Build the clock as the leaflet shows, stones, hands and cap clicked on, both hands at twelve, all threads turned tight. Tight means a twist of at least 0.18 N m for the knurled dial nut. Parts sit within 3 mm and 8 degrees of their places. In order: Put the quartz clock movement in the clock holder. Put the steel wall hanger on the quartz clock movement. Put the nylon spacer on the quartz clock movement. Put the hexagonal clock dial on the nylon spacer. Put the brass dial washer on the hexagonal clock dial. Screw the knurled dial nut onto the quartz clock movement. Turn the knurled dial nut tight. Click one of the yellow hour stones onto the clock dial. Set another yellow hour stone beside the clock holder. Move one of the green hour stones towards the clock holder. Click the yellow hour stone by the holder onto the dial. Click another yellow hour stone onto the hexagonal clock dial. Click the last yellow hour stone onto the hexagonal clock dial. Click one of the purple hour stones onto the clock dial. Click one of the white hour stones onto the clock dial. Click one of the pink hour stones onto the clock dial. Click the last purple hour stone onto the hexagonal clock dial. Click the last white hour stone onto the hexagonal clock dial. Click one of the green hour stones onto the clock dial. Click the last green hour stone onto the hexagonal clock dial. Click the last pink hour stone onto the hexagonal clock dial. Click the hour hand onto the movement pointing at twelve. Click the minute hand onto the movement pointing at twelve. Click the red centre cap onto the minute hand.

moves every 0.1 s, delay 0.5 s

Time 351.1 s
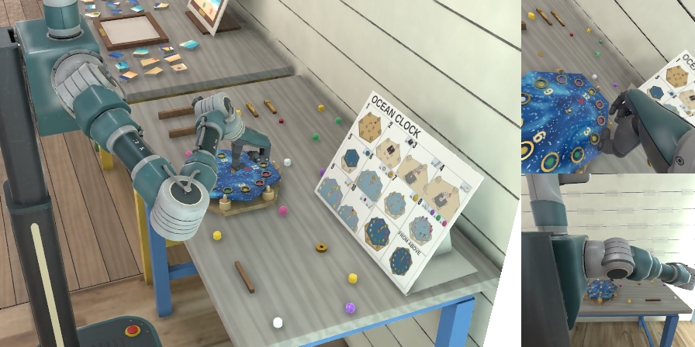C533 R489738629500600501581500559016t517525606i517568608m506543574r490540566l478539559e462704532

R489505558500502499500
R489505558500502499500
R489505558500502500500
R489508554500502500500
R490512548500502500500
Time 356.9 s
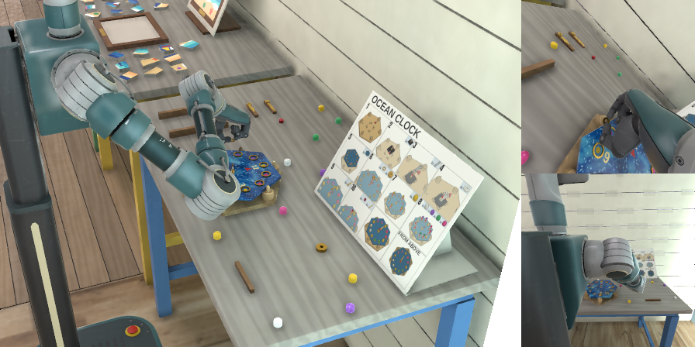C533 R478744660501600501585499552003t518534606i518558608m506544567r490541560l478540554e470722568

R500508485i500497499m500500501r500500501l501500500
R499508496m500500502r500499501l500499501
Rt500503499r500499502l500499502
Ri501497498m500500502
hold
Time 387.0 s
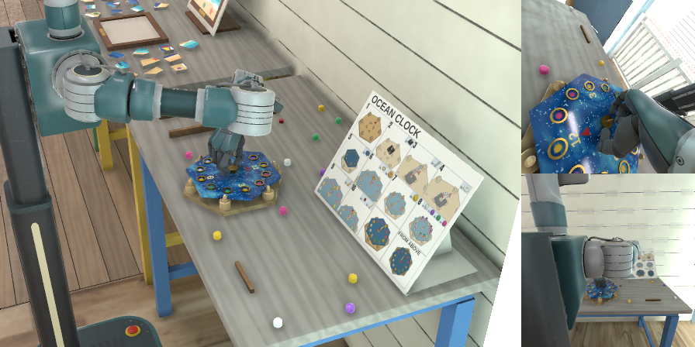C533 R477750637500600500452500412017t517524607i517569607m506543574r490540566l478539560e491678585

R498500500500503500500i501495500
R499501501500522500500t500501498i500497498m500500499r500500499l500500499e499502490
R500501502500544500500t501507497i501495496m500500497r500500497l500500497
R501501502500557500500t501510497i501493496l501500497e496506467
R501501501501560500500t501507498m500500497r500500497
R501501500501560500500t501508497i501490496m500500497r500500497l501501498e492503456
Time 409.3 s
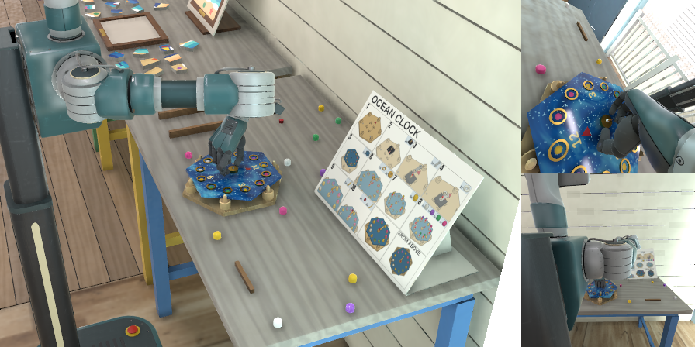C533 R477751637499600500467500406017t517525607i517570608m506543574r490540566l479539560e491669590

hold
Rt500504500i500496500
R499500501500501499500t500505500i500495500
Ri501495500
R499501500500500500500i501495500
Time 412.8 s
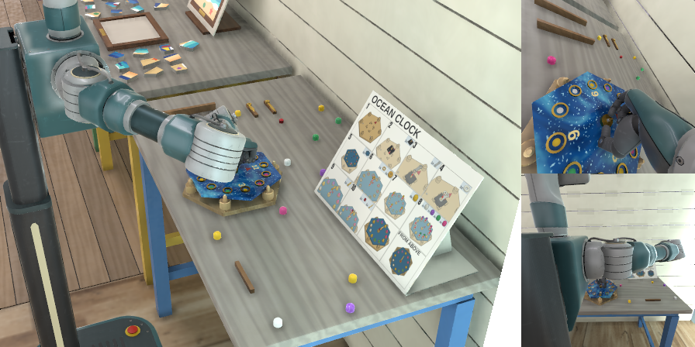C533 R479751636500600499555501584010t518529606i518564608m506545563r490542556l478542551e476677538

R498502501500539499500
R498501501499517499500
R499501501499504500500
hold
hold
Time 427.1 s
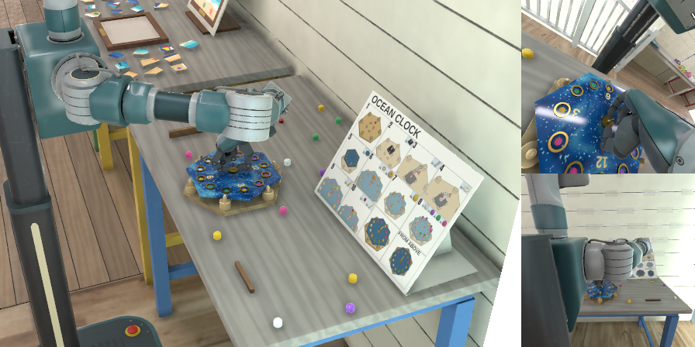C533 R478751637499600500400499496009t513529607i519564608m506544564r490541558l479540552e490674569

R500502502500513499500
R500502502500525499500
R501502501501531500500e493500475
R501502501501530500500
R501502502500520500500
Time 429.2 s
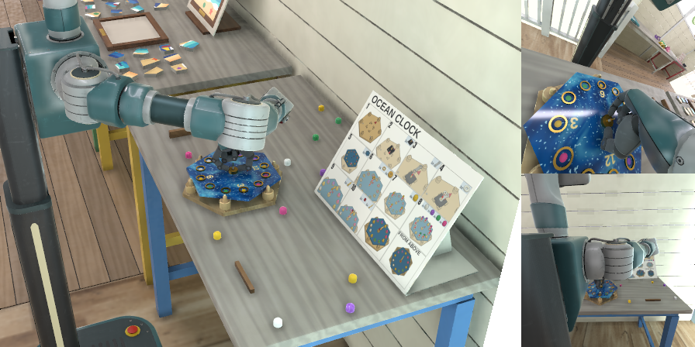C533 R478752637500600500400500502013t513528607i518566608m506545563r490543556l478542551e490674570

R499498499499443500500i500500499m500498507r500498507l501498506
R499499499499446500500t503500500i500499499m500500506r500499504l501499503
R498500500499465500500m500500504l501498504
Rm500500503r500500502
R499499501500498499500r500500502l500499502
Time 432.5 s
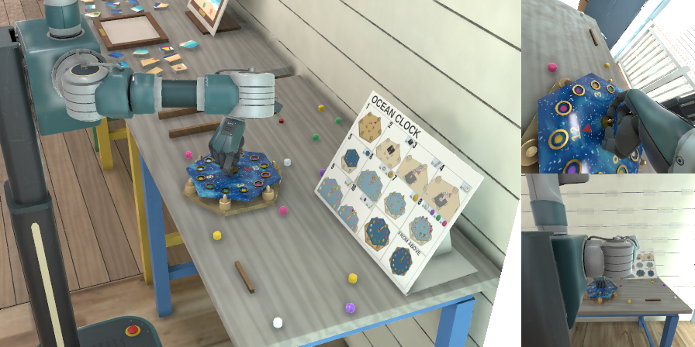C533 R478751636500600500460500408010t513530606i519564608m506545563r490542556l478542551e491671589

Rt510519490i503482490
R502502498
hold
hold
hold
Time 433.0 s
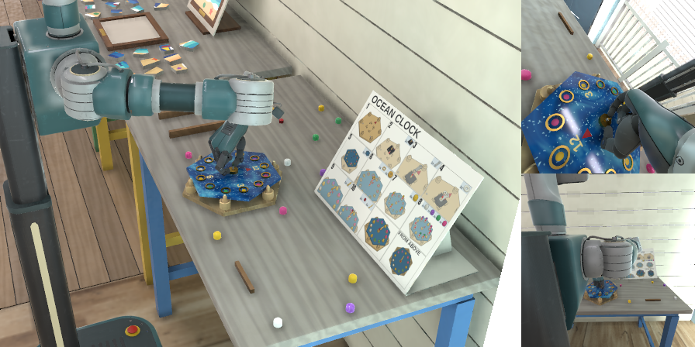C533 R477751638500600500429500430008t513530606i519562608m506545563r490543556l478542551e491673584

hold
Rt507510496i502490496
R502501497t500499500i500499500
Ri500501500
R502501498500500500500t500498500i500502500
Rt501497500i500502500
Rt501497500i500502500
R498500500t502493501i499506499m500499504r500500503l500498503
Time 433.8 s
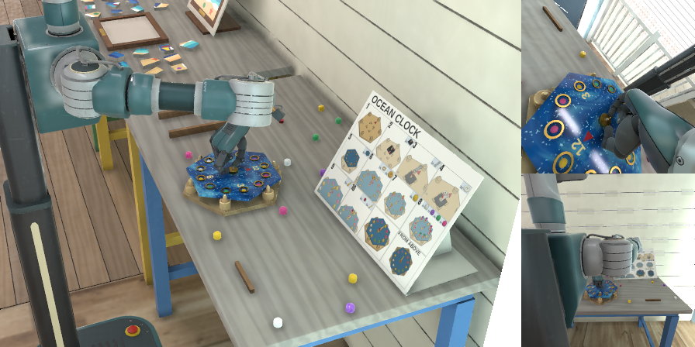C533 R477751638500600500427500432008t512531606i518562608m506545563r490543556l478542551e491673583

Rt503495500i499506499m500498507r500499504l500499503
Rt504498500i500503500m500498508r500498507l501497504
Rm500500506l501499505
Rt502501500i500499500m500501504r500501504l500500503
R499500500500502500500r500500502l500500503
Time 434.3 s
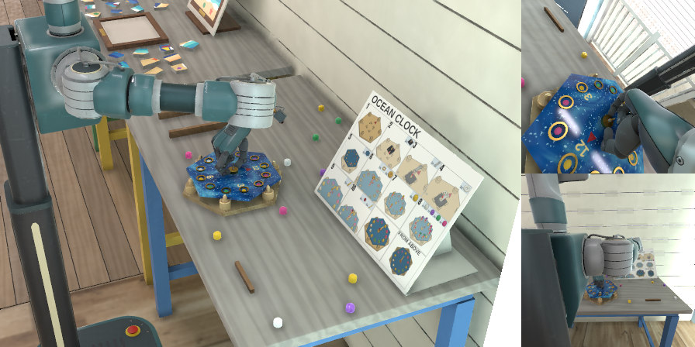C533 R478752637500600500427500432015t512526606i517567608m506545564r490543556l478542551e491673583

R499500500500504500500r500500502
R499500501500505499500m500500501l501499502
R499500501500505499500
Rr500499501
hold
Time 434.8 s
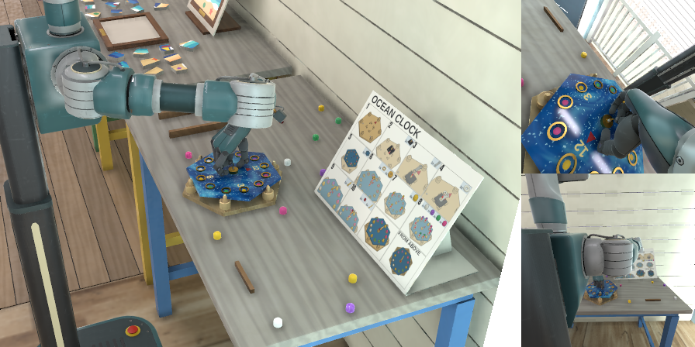C533 R478752637500600500426500433018t517524606i517570608m506544573r490541564l478540558e491674583

hold
Rt501505500i501495500
hold
Ri501495500
Rt500501500i500495500
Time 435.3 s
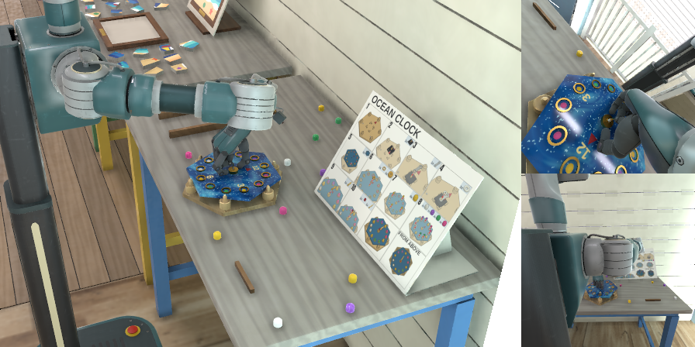C533 R478752637500600500422500437018t517524606i517570608m506544574r490540566l479539559e491674582

Rt499497500i500495500
Rt500504497i501494497m500500499r500500499l500500499
Rt501513494i502488493m500500497r500500497l501501498
Rt502519491i504483489l501500497
Rt502517492m500500497r500500497l501501497
Rt502519491i504480489m500500497r500500497
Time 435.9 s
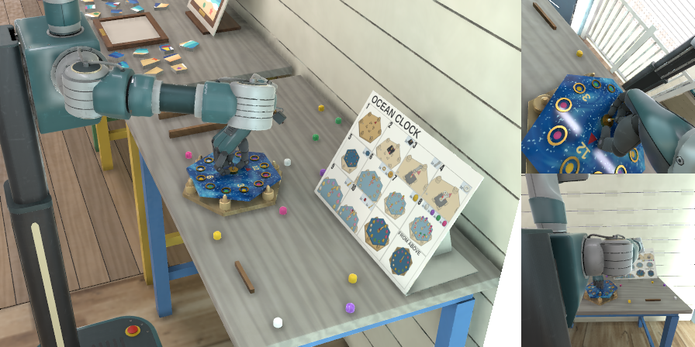C533 R478752637500600500422500437011t517527607i518564608m506544574r490540566l479539559e491674582

Rm500500497r500500497l500500498
Ri504480488m500500497r500500497l500500498
hold
Rt502519490m500500497r500501497l500501498
R500500500500505500500
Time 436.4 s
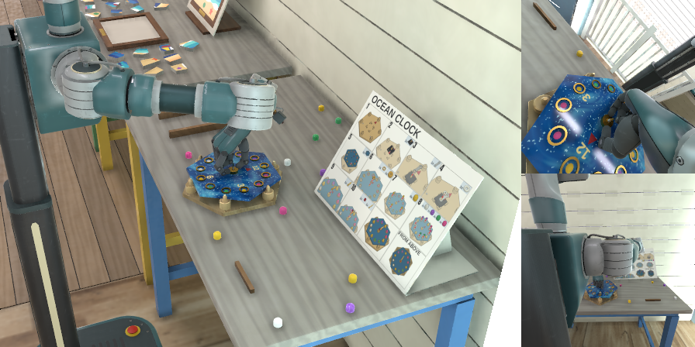C533 R478752637500600500422500437010t517529606i518564608m506544570r490540562l479540556e491674582

R500501500500513500500m500500497r500501498l500501498
R500501500500515500500
R500501500500510500500
R499501501t504519490m500501499r500501499l500501499
R499501501
hold
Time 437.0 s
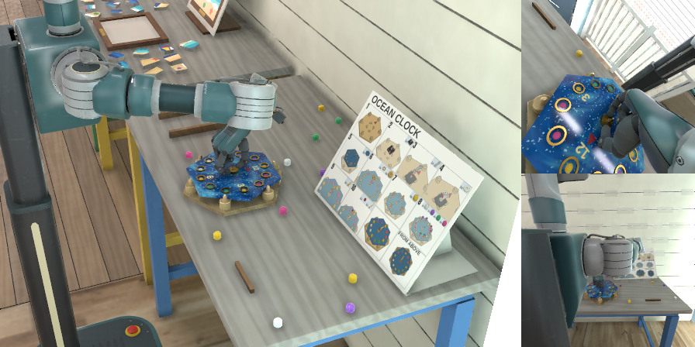C533 R478752637500600500420500441009t517529607i519563608m506544565r490541558l478541552e491674580

Rt505519490r500501499
hold
R499501501500502500500
R499501501500509500500
R500501501500516500500e499499490
R500501501501514500500
hold
Rt509519490
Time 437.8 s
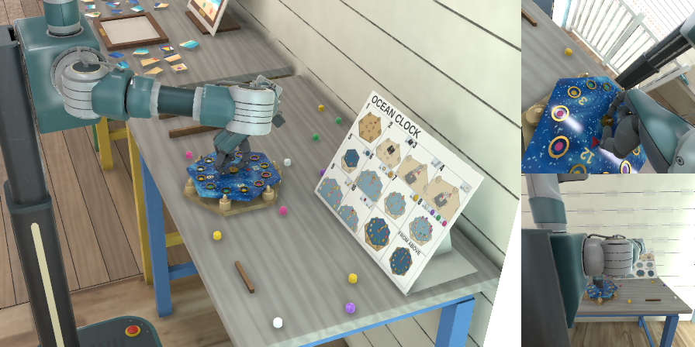C533 R478752637500600500413500450010t515529607i519563608m506545563r490542556l478542551e491675579

hold
hold
R499501501500502500500t505510496i500489495
Rt499500500i500499500
Rt500499500i500501500
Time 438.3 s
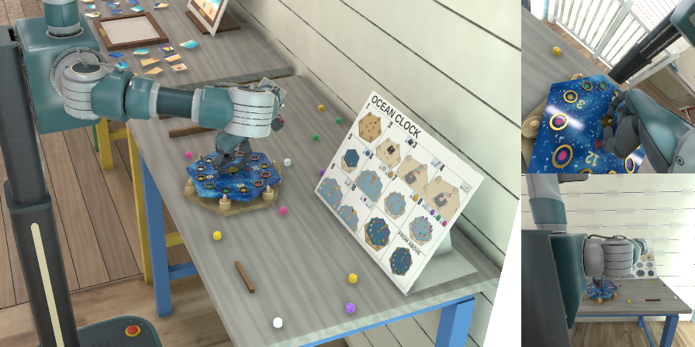C533 R478751637500600500407500463010t513530607i520564609m506545563r490543556l478542551e490674576

R499499502t500498500i500502500
R499490503t500497500i500503500
R499481507500503500500t500497500i500503500
R499483517500510500500t501494500i499507499m500499504r500500503l500499503
R499493528500516500500t503495500i498505499m500499507r500499503
R500500535500519500500i498503499m500498507r500498507l501498506e501503516
R499501536500520500500t503499500i498501500m500500506r500499504l501499504e501504517
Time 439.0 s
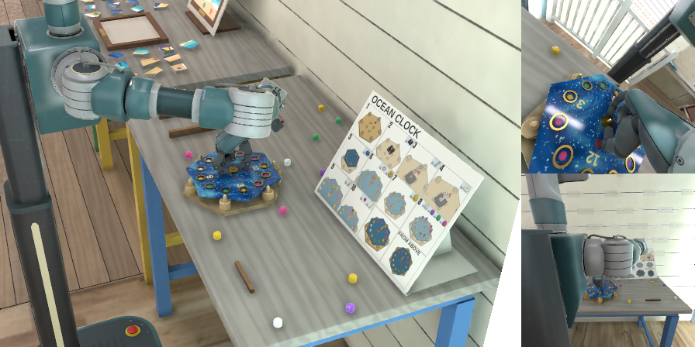C533 R478751637500600500406500465012t512528607i520566609m506545563r490543556l478542551e490674575

R499501535500520499500i499500500m500500504l500500503e501503517
R499502535500520499500r500500502l500500502e500505514
R501501535501520499500m500500502e500505515
R500501535501520500500r500500502e500504516
R500501535501520500500r500500502l500500501
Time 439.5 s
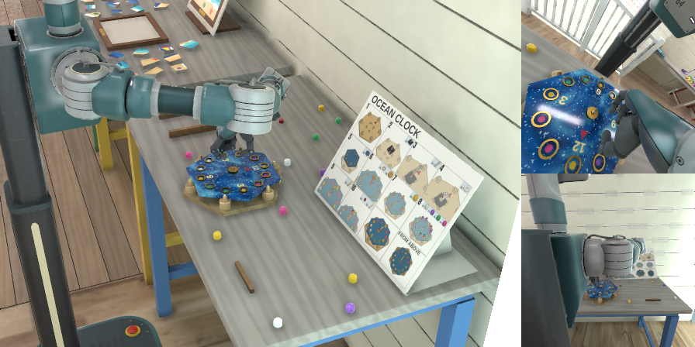C533 R478746648500600500401500486021t515522607i518572608m506543570r490541561l478540555e491674581

R500501535501520500500
R500501535501520500500
R499501535501520499500l501499501
R499501535501520499500e499500519
R500501535501520499500e498499517
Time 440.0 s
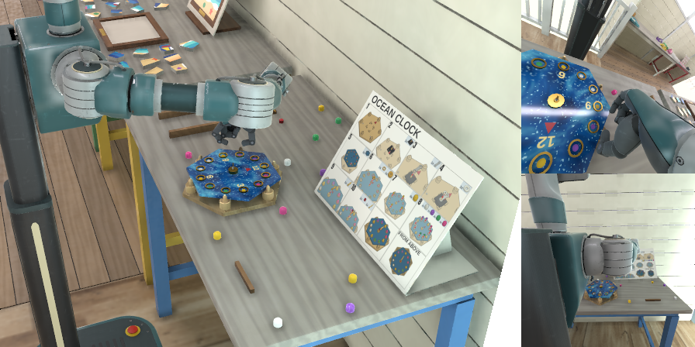C533 R478747666500600499402500521021t516522607i517572608m506543574r490541564l478540558e491676590

R500501535501520500500e498499520
R500501535501520500500
R500502535500520500500
R500500535500519499500
R499500535501519499500
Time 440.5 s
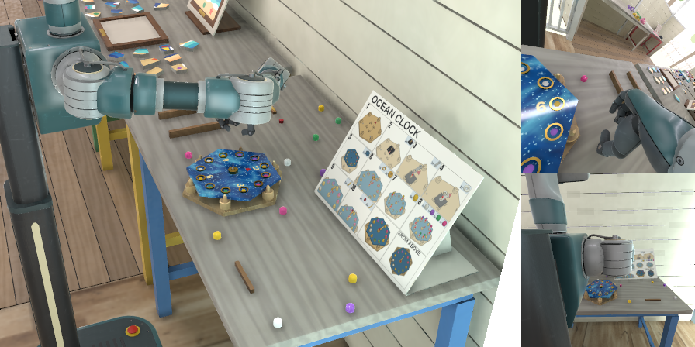C533 R479748683500600500415500553021t516522607i517572608m506543574r490541565l479539560e490676598

R499500535501520499500e494492523
R500501535501520499500e493492526
R500501535501520499500e491489529
R499501535501520499500
R500499536501520499500
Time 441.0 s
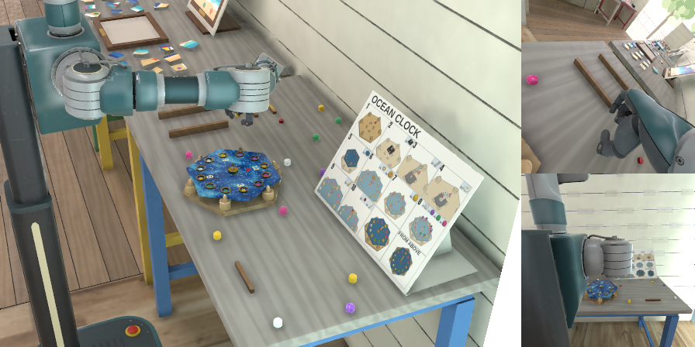C533 R479749701500600499438500578021t516522607i517572608m506543574r490541566l479539560e488675608

R499501535501519500500e486498531
R500501534501519500500e485502529
R499502528500517500500e487509522
R498503522500513499500e488509519
R499503512500507499500e493508509
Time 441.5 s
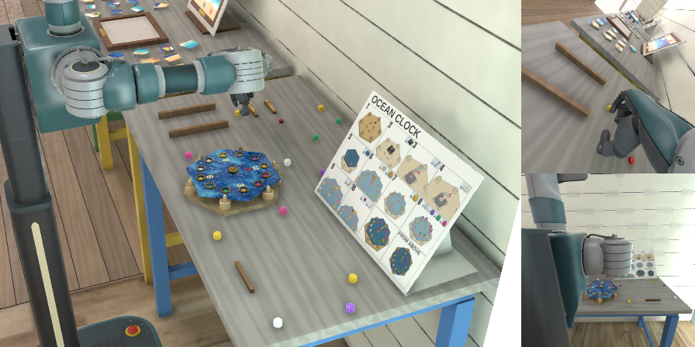C533 R479749719500600500469500595021t516522607i517572608m506543574r490541566l479539560e483670622

R499500504e497502503
hold
hold
hold
hold
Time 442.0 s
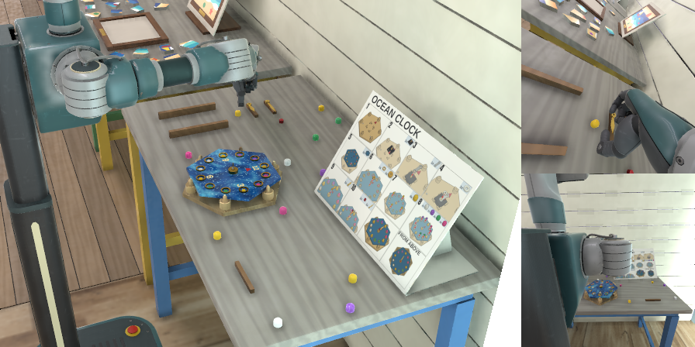C533 R479751733500600500496500600021t516522607i517572608m506543574r490541566l479539560e477672633

hold
hold
hold
R499500499
R499500498
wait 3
R497507498t501503500i500497500
R495514496t501505500i500495500e501517496
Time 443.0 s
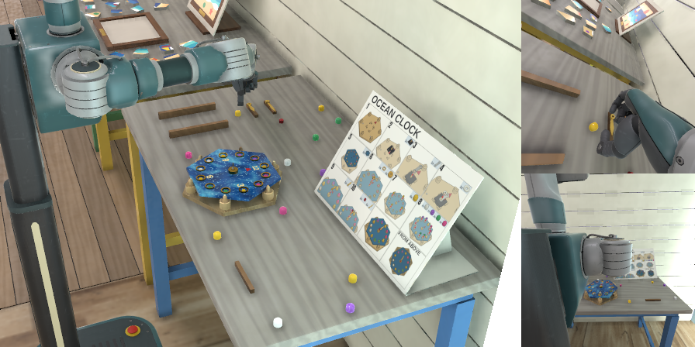C533 R479751733500600500497500600021t516522607i517572608m506543574r490541566l479539560e478672633

R494521495i500495500e501526494
R496520496i501495500e500528495
R498517498t500502500i500495500e497521498
R499511499i500495500e497516499
R499506499t500502500i500495500e498512499
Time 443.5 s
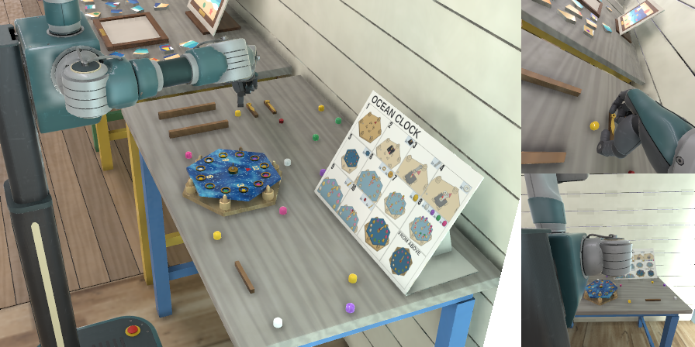C533 R479754732500600500497500600017t517524607i517569608m506543574r490541566l479539560e478674632

R498504499t501503500i501495500e499510498
Rt501504500i501495500e500506499
Rt500504500i501495500
Rt500501499i500498499
Rt500504497i500495496m500500498r500500498l500500498
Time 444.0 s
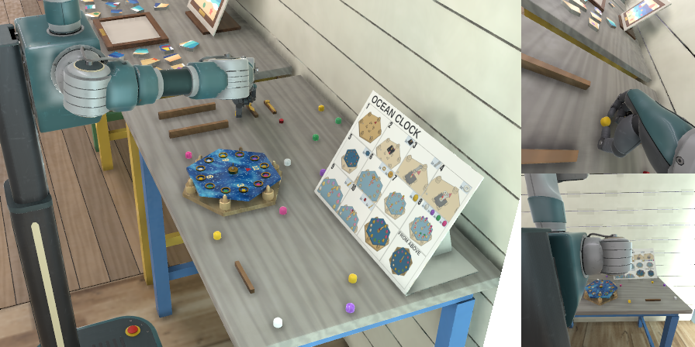C533 R478761732500600500497500600010t517528607i518562608m506543574r490541566l479539560e477683631

Rt501508495i502492494m500500497r500500497
Rt501508496i502492495m500500497l501500497
Rt500506497m500500497r500500497
R499498500t499502498i500494497m500500497r500500497l501501497
R498489500t499501498i500495497m500500497e501499498
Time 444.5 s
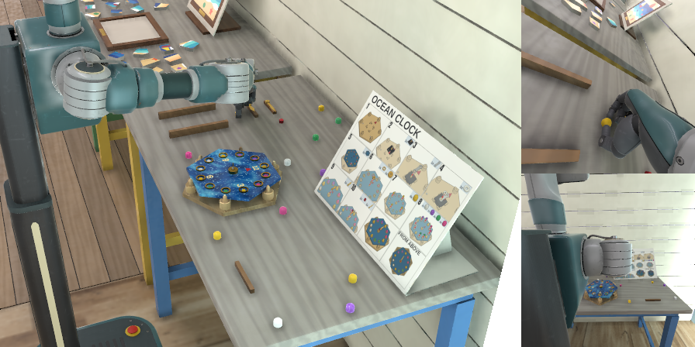C533 R478761732500600500497500600006t518530607i518559608m506543574r490541565l479539559e477685630

R498479498m500500497r499500497l500500498e504500492
R497473487500496500500m500500497l500500498e510502480
R497473474500490500500t500502499i501495498m500500497r500501498e516499470
R496480461500485500500m500500497r500501498l500501498e518500462
R495489455499482501500t500503498i501494497m500501498e516501459
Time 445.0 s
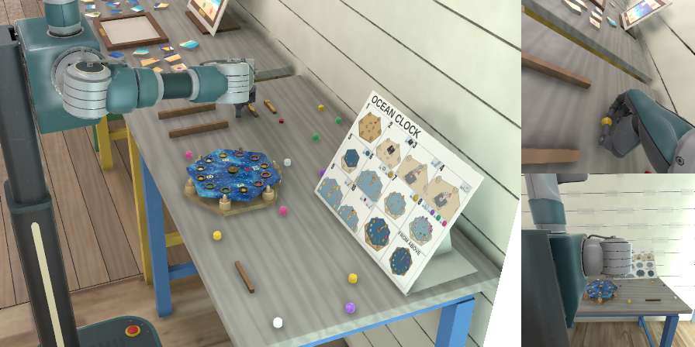C533 R478760732500600500497500600005t518531606i518560608m507543569r491541561l479540555e478684630

R494496452499480501500t500504497i501493496m500501498r500501498
R493498452499480501500t500505497i502492496l500501499
R493498452499480500500t500506496i502491495m500501499r500501499
R493497452499480500500t500507496i502490494r499501499l500501499
R493497452499480501500e504502463
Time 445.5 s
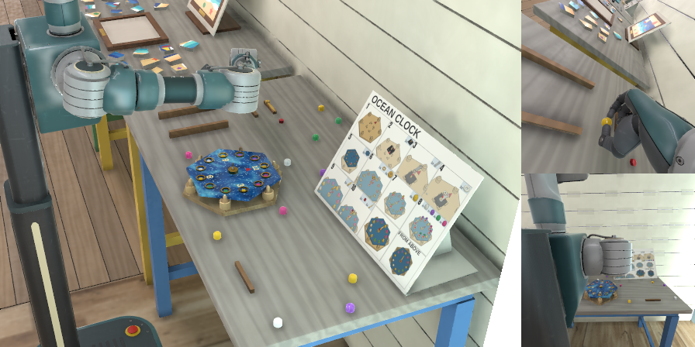C533 R477749716500600500476500597005t518531607i518560608m507544564r490541557l479540552e485684615

R493497452499480501500e503500466
R493497452499480501500
R494497453499480501500
R493498452499480501500
R493497453499480500500
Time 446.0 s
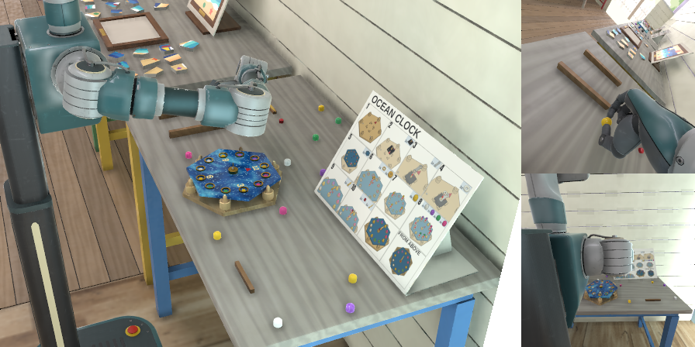C533 R475747694501600500447500585006t518532607i518560608m507545563r490543556l478542551e489686594

R493498455499481500500e497497471
R494499460499483501500e497496476
R496506473499488501500
R497511485
R498510495499498500500t500505496i502491495
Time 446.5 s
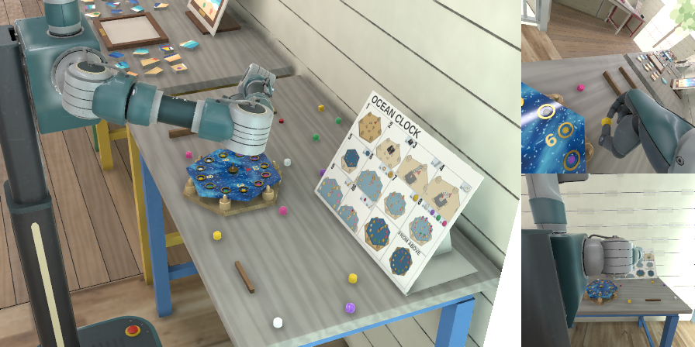C533 R472746670501600501422500563006t518532607i518560608m507545563r490543556l478542551e489686577

Rt499502498i501494497r500501500
Rt499501498i501495497
hold
Rr500500501
Rm500500501l500500501
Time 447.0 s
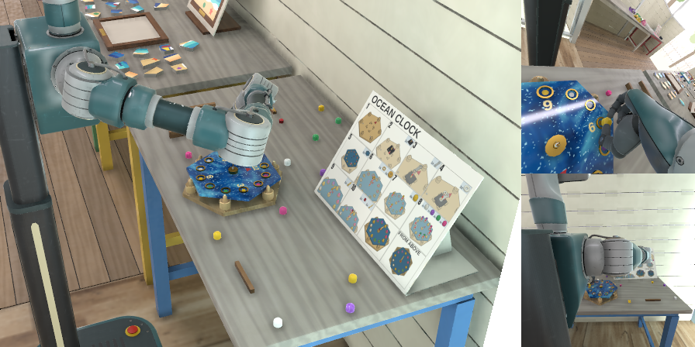C533 R471749657500600500412500548006t518532607i518560608m507545563r490543556l478542551e488686569

hold
hold
hold
hold
hold
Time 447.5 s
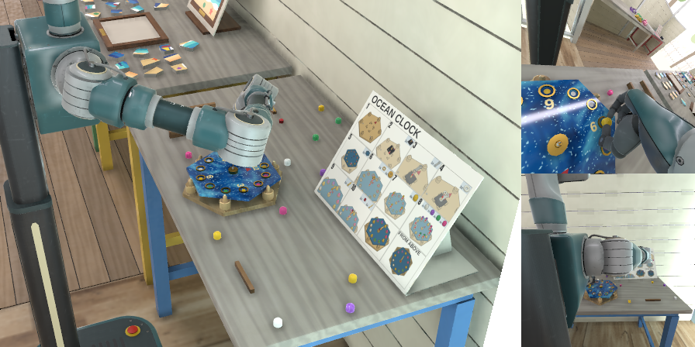C533 R471749657500600500412500548006t518531606i518559608m507545564r490543557l478542551e488686570

R498499502
hold
R499500501
R499500500
hold
R498500500
R497500500
R496502500
R497504500
R498506500
